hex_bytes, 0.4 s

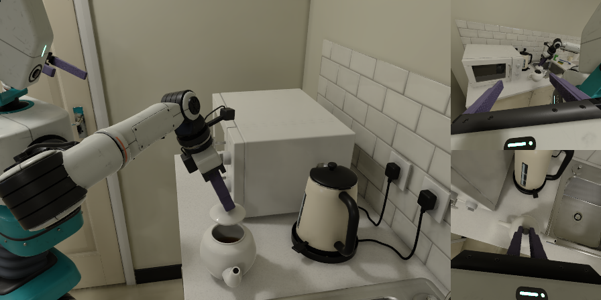R 0 466 667, 34 93 11, 31 0 -95, 18. L -464 248 1010, 89 32 -33, -24 -30 -92, 128. Camera 671, 0 45 90, 100 1 0

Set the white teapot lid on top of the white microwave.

8417F177C800800800FFF800800800800800800000
